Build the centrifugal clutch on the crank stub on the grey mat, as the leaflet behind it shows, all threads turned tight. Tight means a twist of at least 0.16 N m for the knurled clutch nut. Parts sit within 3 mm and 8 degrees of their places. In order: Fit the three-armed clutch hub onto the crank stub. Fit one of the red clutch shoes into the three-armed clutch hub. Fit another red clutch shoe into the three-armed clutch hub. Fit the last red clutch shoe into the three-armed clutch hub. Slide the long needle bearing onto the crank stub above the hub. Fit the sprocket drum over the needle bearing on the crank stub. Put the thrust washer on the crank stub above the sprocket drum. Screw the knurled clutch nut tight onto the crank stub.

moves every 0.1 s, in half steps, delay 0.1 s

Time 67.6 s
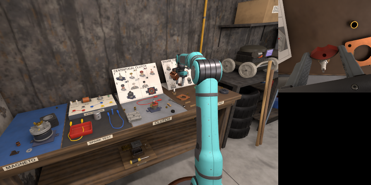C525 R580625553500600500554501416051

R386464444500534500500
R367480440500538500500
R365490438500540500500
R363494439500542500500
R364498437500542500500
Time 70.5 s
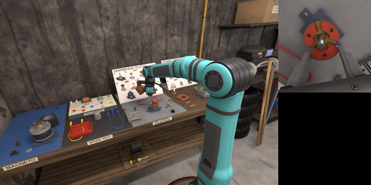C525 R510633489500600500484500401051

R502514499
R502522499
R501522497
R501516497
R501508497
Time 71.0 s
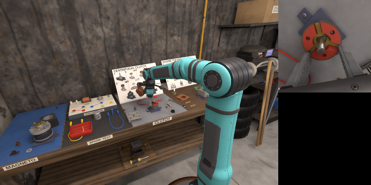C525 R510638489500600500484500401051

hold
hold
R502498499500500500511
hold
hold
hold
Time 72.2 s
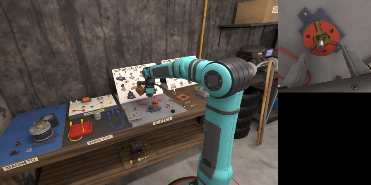C525 R508632489500600500483500401062

R397458503500534500500
R378484504500540500500
R378514504500538500500
R409542501500530500500
R445554501501518502500
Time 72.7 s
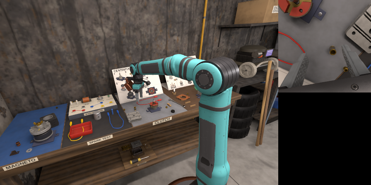C525 R484628490501600500458500409062

R480542499501508502500
R495520498
R501504497
hold
hold
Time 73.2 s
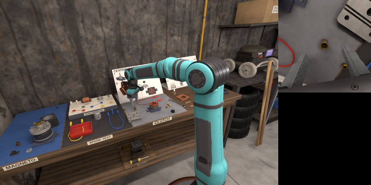C525 R479635490500600500453500412062

hold
R504512499500500500468
R504528499
R504542499
R502542499
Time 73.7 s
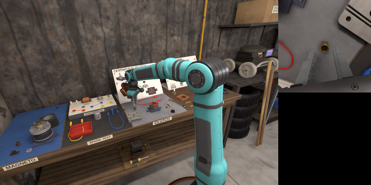C525 R480640490500600500453500412030

R502536499
R502528499
R503516497
R503506497
R502500499
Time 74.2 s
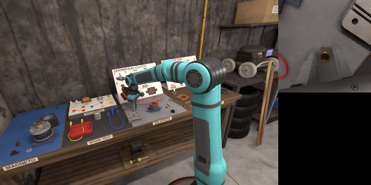C525 R480646490500600500453500412030

R502498499
hold
hold
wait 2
R502498499500502500484
hold
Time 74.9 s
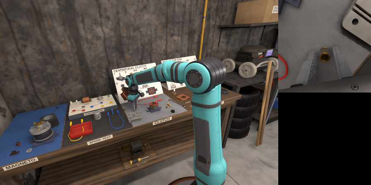C525 R480647490500600500452500412020

hold
hold
R501490497
R501476497
R508450497
R519422499
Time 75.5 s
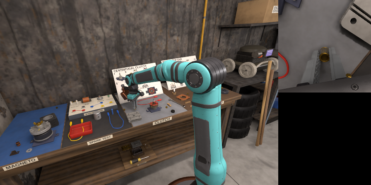C525 R480643490501600500452500412017

R542404498
R570402498
R594414496
R611432494
R616450490
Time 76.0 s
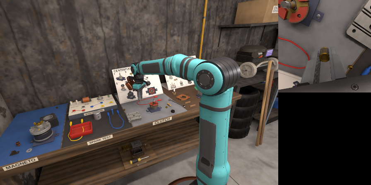C525 R496623490500600500452500412017

R615466488
R598490490
R567514492
R537526495
R514522497
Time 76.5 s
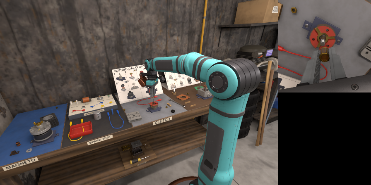C525 R515622488500600500452500412017

hold
hold
hold
R502506499
R502514499
R501522497
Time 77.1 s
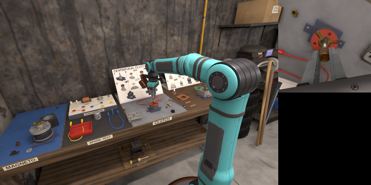C525 R516624488500600500452500412017

R501524497
R501528497
R502534499
R501538497
R502536499
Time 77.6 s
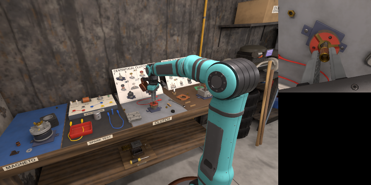C525 R516631488501600500452500412017

R501522497
R502510499
hold
hold
R500500500500500500540
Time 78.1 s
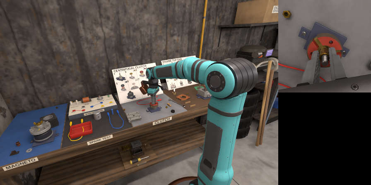C525 R516635488500600500452500412017

R500500500500500500540
R501498497501500502540
R501496497501500502533
hold
hold
